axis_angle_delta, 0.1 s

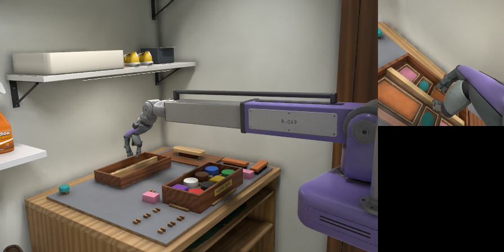R 936 160 102, 0 0 -100, 98 22 0, 25, tips 15 28 122, 23 68 123, 6 68 123, -9 32 78, -18 32 70. Base. Camera -288 895 535, 74 -63 -22, -66 -75 -3

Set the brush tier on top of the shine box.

position: 0.0 0.0 -1.5; thumb: 0.0 0.0 0.0; index: 0.0 0.0 0.0; middle: 0.0 0.0 0.0; ring: 0.0 0.0 -0.1; little: 0.0 0.0 0.0
base: 0.0 0.0 0.0
